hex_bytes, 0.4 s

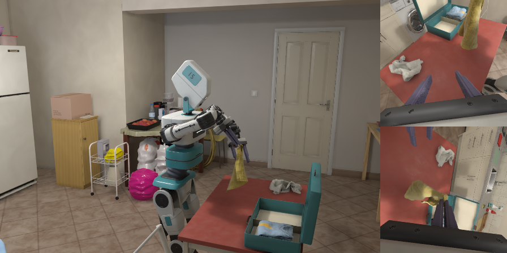R 295 530 1997, 61 76 -22, 71 -65 -27, 4. L 363 711 2221, 21 78 -60, -94 -2 -35, 76. Base. Camera 895, 0 21 98, 100 0 0

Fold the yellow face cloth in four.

8598387BD7B180D803FFF6DF7A478067C9E69DC59E800800800
